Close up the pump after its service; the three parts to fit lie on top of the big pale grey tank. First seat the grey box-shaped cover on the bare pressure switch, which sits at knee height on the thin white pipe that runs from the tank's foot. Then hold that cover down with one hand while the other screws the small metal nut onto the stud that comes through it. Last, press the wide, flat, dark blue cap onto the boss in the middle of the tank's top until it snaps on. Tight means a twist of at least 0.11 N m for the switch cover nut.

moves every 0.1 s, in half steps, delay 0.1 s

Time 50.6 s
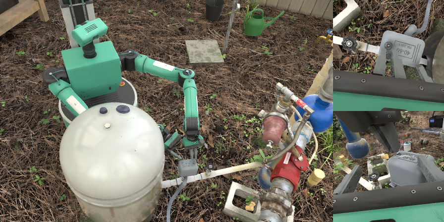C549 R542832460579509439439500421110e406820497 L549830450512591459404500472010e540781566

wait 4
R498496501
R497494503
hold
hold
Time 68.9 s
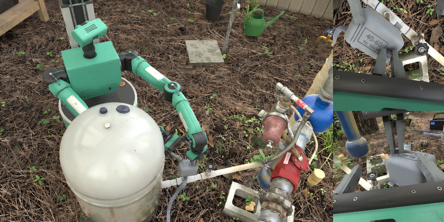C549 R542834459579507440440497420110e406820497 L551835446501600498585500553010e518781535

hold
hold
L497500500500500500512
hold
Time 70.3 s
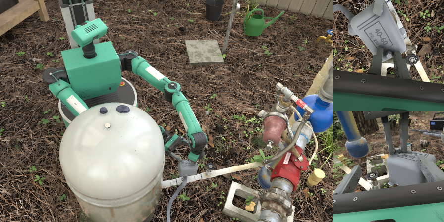C549 R542834459579507440440497420110e406820497 L550835446502600498532502595022e518781535

L498500501497388503500
L498500501498388501500
L498498501500388503500
L498498501500388503500
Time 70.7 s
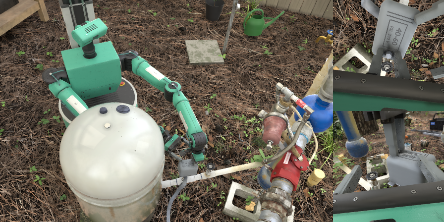C549 R542834459579507440440497420110e406820497 L550836446502600498454503589022e518781535

L498498501498388501500
L497498500498388501500
L498498501497388503500
L498498501497388503500
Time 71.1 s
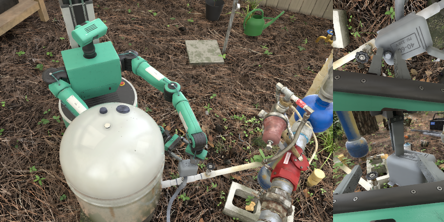C549 R542834459579507440440497420110e406820497 L550835446502600498404502528022e518781535

L500500503498388504500
L498500501500388503500
L498500501500388503500
L497498500498388501500
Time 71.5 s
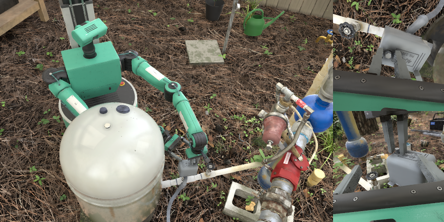C549 R542834459579507440440497420110e406820497 L550836446501600498413500450022e518781535

L500498500498388501500
L500498500498388501500
L498498501498388504500
L498498501498388504500
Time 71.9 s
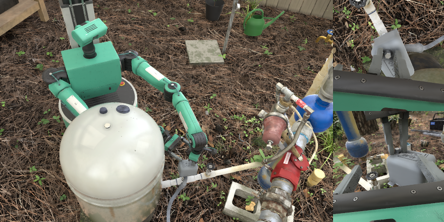C549 R542834459579507440440497420110e406820497 L550836446502600498476498403022e518781535

L498500501500388503500
L498500501500388503500
L498498501498388501500
L498498501498390501500e497494500
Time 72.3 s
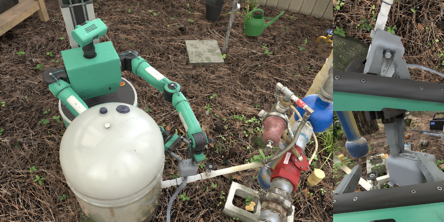C549 R542834459579507440440497420110e406820497 L551836446501600498554497416022e518781535

L498498501498414501500
L500498503498454501500
hold
L498500501
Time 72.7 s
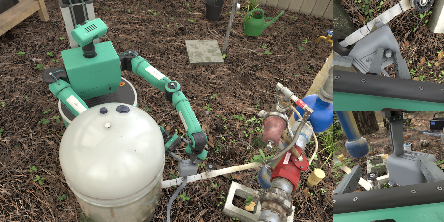C549 R542834459579507440440497420110e406820498 L551835446502600497588497452022e518780535

hold
L498498501501500502478
hold
L498496501
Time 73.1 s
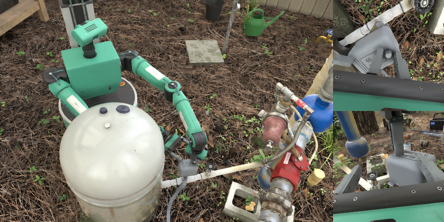C549 R542834459579507440440497420110e406820498 L551835446501600498588498452012e518780535

hold
L498496501500526497500
L498496501500568497500
L498498501500598497500
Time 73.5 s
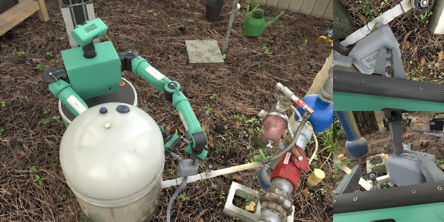C549 R542834459579507440440497420110e406820498 L550835446502600498581497441010e518780535

L498498501500610497500
L500498500502612496500
L500498500502612496500
L500498500500612497500
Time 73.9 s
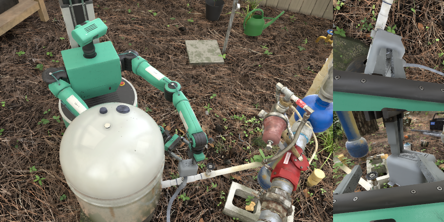C549 R542834459579507440440497420110e406820498 L550835446501600498516498401010e517780534

L500498500499612496500
L500498500499612496500
L499498498500612497500
L499498498500612497500
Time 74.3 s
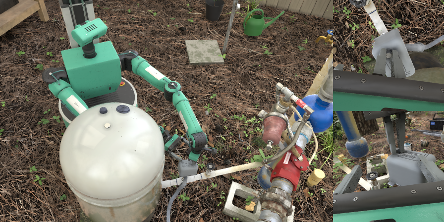C549 R542834459579507440440497420110e406820498 L550835446501600498439499420010e518780535

L499498498500612497500
L499498498500612497500
L499498498500612497500
L499498498499612496500
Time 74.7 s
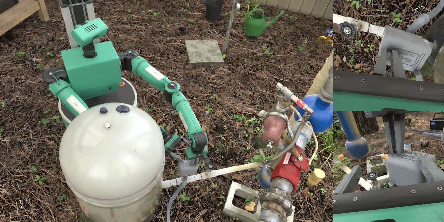C549 R542834459579507440440497420110e406820498 L551835446501600498401501488010e517780535

L499498498500612497500
L499498498500614497500
L497498497500614497500
L497498497500612497500
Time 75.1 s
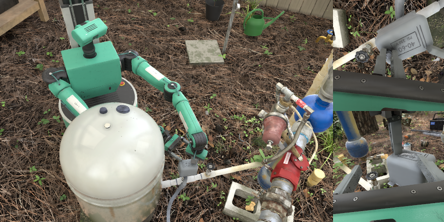C549 R542834459579507440440497420110e406820498 L551835446502600498423502564010e518781535

L496498498500612497500
L497498500500612497500
L497498500500612497500
L497498500500612497500
